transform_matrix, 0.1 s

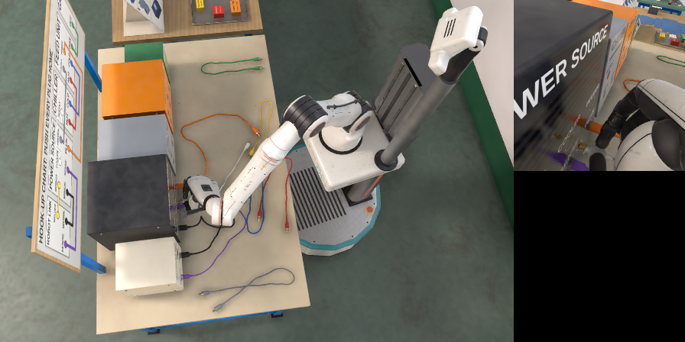R 702 43 106, 43 -7 -90, -16 -99 1, 0, tips 25 51 155, 26 80 157, 9 64 89, -14 61 79, -31 60 72. Base. Camera 660 605 1683, -15 -35 -93, -94 33 3
matrix: 0.890 -0.159 0.428 0.702 -0.141 -0.987 -0.074 0.043 0.434 0.006 -0.901 0.106; gripper: 0.000; thumb: 0.025 0.051 0.155; index: 0.026 0.080 0.157; middle: 0.009 0.064 0.089; ring: -0.014 0.061 0.079; little: -0.031 0.060 0.072
base: 0.000 0.000 0.000

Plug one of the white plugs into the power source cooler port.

matrix: 0.889 -0.153 0.431 0.711 -0.136 -0.988 -0.071 0.040 0.437 0.005 -0.899 0.106; thumb: 0.026 0.062 0.149; index: 0.028 0.070 0.151; middle: 0.009 0.064 0.088; ring: -0.015 0.062 0.079; little: -0.031 0.059 0.072
